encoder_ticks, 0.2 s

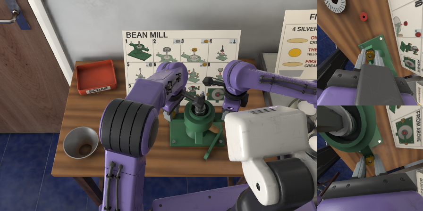R joints 89 45 101 116 -44 -123 -131, 432 -129 130, 0 0 -100, 90 -43 0, 26. L joints 154 -10 24 102 14 -59 86, 464 59 131, 0 0 -100, 69 -72 0, 27. Torso joints 629. Base. Camera -34 160 979, 54 -6 -84, -16 -99 -3
3056,2560,3193,3364,1546,650,554,26,3805,1936,2318,3210,2204,1376,3030,27,629,0,0,2048

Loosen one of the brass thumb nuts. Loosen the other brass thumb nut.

3055,2560,3195,3363,1547,648,550,0,3804,1932,2318,3207,2205,1372,3034,0,629,0,0,2048
